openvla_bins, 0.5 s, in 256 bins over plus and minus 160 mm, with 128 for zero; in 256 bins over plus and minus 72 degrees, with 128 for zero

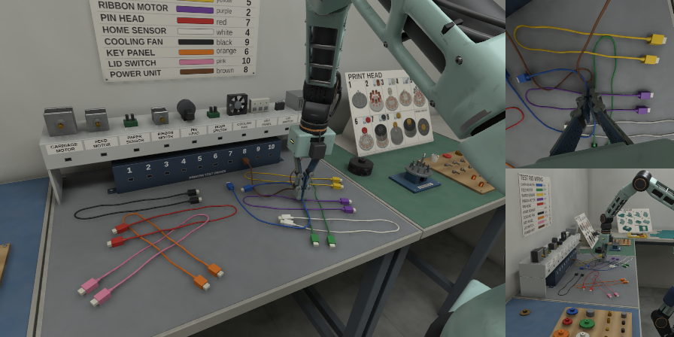R 128 62 795, -7 85 52, 96 -8 26, 2. Base. Camera 1263, 6 -87 -49

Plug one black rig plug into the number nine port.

128 126 128 128 128 128 0 128 128 128
